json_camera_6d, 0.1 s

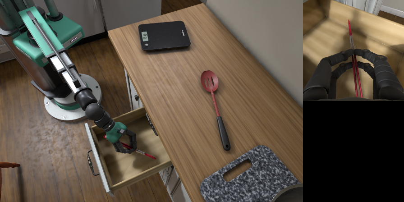R -89 215 984, 59 69 41, -54 72 -44, 0, tips 19 -6 141, 18 8 141, -18 14 142, -18 -7 140. Camera 1601, 0 -52 -85
{"arm": {"position": [-0.089, 0.215, 0.984], "rotation": [0.600, -0.043, -0.799, -0.537, 0.719, -0.442], "gripper": 0.000, "thumb": [0.019, -0.006, 0.141], "index": [0.018, 0.008, 0.141], "middle": [-0.018, 0.014, 0.142], "ring": [-0.018, -0.007, 0.140]}}

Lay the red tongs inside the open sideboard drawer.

{"arm": {"position": [-0.073, 0.219, 0.986], "rotation": [0.652, -0.092, -0.752, -0.435, 0.767, -0.471], "gripper": 0.000, "thumb": [0.019, 0.012, 0.129], "index": [0.018, -0.021, 0.121], "middle": [-0.018, -0.013, 0.126], "ring": [-0.018, 0.020, 0.122]}}
